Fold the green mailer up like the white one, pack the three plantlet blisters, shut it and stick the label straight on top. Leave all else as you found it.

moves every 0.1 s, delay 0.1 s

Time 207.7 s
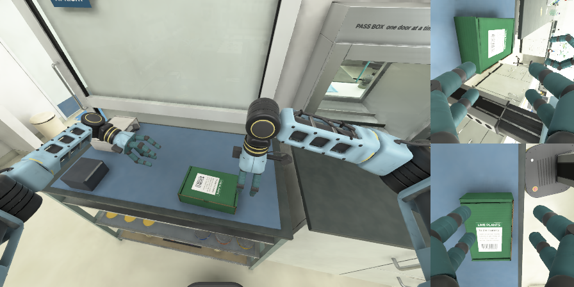C545 R524606315500600500477500403070t519457631i519543631m481542631r481458631e596563291 L441614345586547480546412490059t518538631i519462631m481462631r481538631e396577279 E500545

R501500499
hold
hold
hold
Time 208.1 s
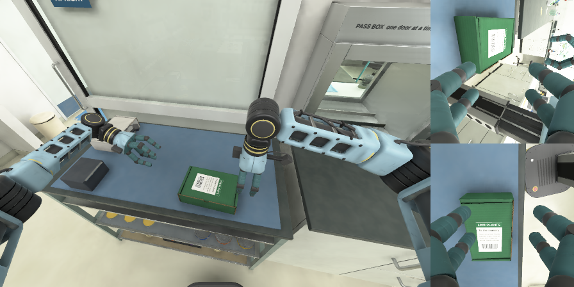C545 R524606315500600500477500403070t519457631i519543631m481542631r481458631e596563291 L441614344586547480546412490059t518538631i519462631m481462631r481538631e396577279 E500545

hold
hold
hold
hold
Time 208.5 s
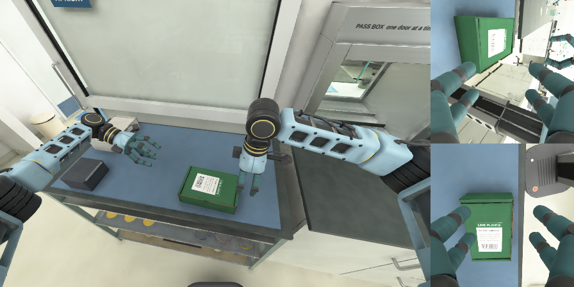C545 R524606315500600500477500403070t519457631i519543631m481542631r481458631e596563291 L441614344586547480546412490059t518538631i519462631m481462631r481538631e396577279 E500545

done
